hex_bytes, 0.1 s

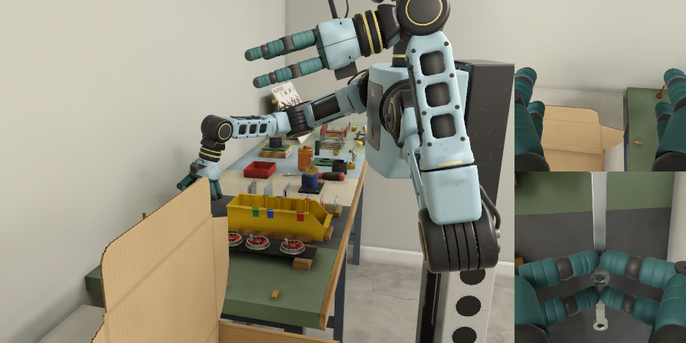R -177 446 1190, -29 95 -14, -91 -23 33, 0, tips 19 -8 108, 19 8 108, -19 8 108, -19 -8 108. L 13 41 683, -94 29 17, 19 4 98, 112, tips 19 66 131, 19 -66 131, -19 -66 131, -19 66 131. Base. Camera 1366, 0 28 96, 100 1 0

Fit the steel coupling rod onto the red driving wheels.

83580E78779F852754FFF800800800800800800800800800800800800800800800800800800000800800800800800800800800800800800800800800800
